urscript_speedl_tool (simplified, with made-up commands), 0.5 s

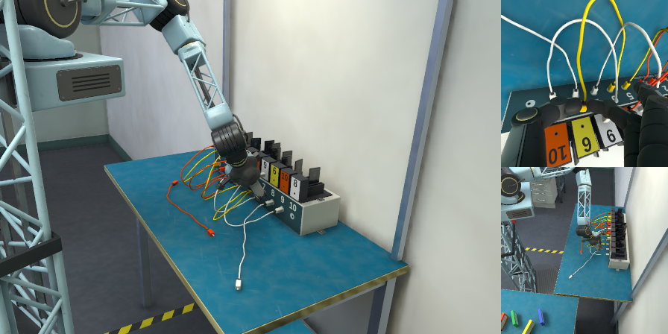R 30 581 1259, 28 80 53, -58 -30 76, 6, tips 0 -16 159, 30 94 176, 0 13 161, -30 94 177. Camera 1493, 1 37 93, 100 -4 0

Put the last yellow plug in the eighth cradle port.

speedl(in_tool([-0.077, 0.004, -0.001, -0.01, 0.02, -0.01]), a=5)
rq_move(255)
set_thumb([0.000, 0.000, 0.000])
set_index([0.000, 0.000, 0.000])
set_middle([0.000, 0.000, 0.000])
set_ring([0.000, 0.000, 0.000])
